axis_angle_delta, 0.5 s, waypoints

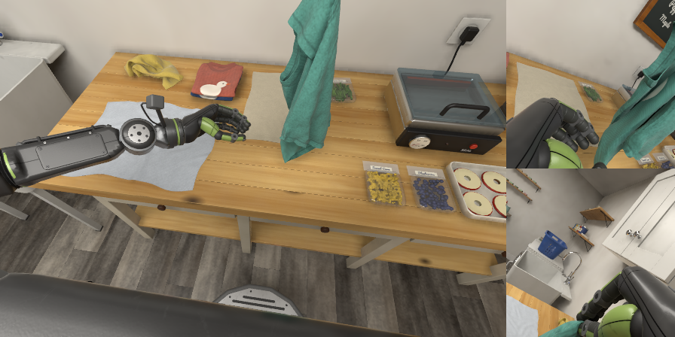R 553 -54 1292, 10 61 -79, 13 78 62, 0, tips 15 41 125, 23 52 126, 8 52 126, -12 47 121, -28 49 109. L 478 89 1011, -6 -94 -34, -100 7 0, 24, tips 16 -30 123, 21 -67 125, 4 -69 125, -12 -72 122, -27 -74 110. Base. Head 8 56. Camera 106 10 1427, 55 8 -83, 14 -99 0

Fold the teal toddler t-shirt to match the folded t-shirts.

right position: 0.0 0.0 0.0; thumb: 0.7 4.6 -2.8; index: -0.5 -2.6 -1.3; middle: -0.3 -1.4 -0.8; ring: 0.0 0.1 0.0; little: 0.0 0.1 0.0
left position: -0.4 -2.4 -2.1; rotation: -0.99 0.16 -0.01 4.3; gripper: 3.4; thumb: -0.1 0.7 0.2; index: 0.0 -0.4 0.0; middle: 0.0 -0.2 0.0; ring: 0.0 0.0 0.0; little: 0.0 -0.1 0.0
base: 0.0 0.0 0.0
head: -0.1 0.0
